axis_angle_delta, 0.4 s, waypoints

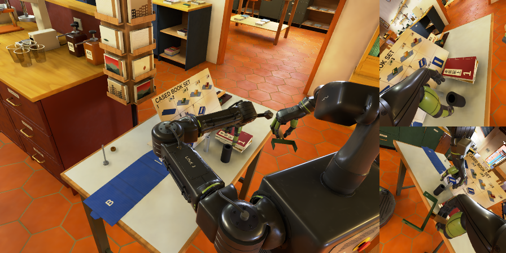R 397 -265 162, 0 0 -100, 49 87 0, 15, tips 15 31 124, 23 59 125, 6 61 124, -10 43 56, -22 41 51. L 486 -80 133, 0 0 -100, -96 26 0, 66, tips 15 -7 125, 24 -87 126, 7 -87 125, -10 -40 66, -22 -39 60. Base. Camera -142 446 778, 71 -37 -61, -41 -91 7

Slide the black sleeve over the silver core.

right position: 0.0 0.0 0.0; gripper: 0.0; thumb: 0.3 2.9 -1.2; index: -0.2 -1.6 -0.7; middle: -0.1 -1.3 -0.6; ring: 0.0 0.0 0.0; little: 0.1 -0.1 0.1
left position: 0.0 -0.1 -0.7; rotation: 0.36 -0.75 0.56 0.7; gripper: 6.6; thumb: 0.0 0.0 0.0; index: -0.1 0.0 0.0; middle: -0.1 0.0 0.0; ring: 0.0 0.0 0.0; little: 0.0 0.1 0.0
base: 0.0 0.0 0.0
